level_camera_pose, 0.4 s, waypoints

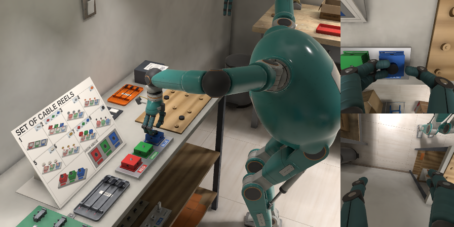R 309 783 2311, 0 100 0, -25 0 -97, 126, tips 0 -75 146, 12 74 147, -12 74 147. L -58 1008 1502, -1 100 -1, 50 1 87, 30, tips 0 23 129, 12 -21 131, -12 -25 131. Base. Camera 1058, 0 53 85, 100 0 0
R577696828500600500475500403126t500500500i500500500m500500500 L485752626499600499550501587030t500500500i500500500m500500500 B500500500

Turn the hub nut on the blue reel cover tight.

L488752651499600500527500596026t500499500i500501500m500506499
